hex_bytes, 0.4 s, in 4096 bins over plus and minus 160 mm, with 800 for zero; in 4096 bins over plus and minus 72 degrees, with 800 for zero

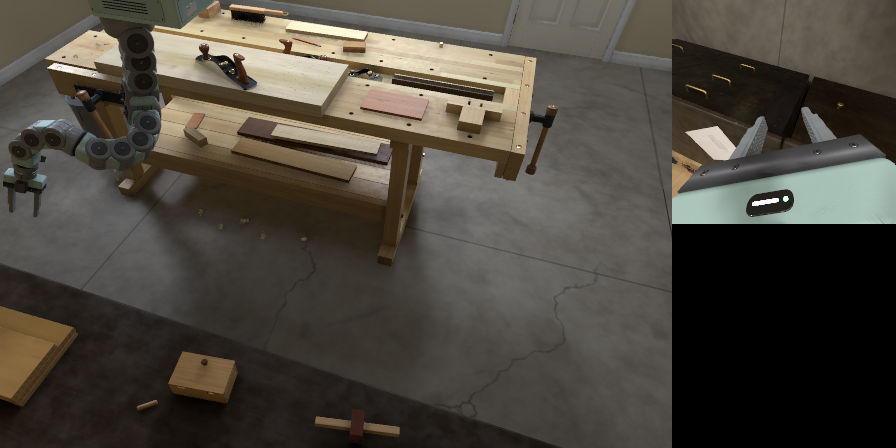R -1063 1145 1143, -35 91 -23, 92 38 6, 61. Base. Camera 1993, 0 73 69, 100 0 0

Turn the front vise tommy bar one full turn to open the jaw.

8057FC7FE8008008007308147FC7F7
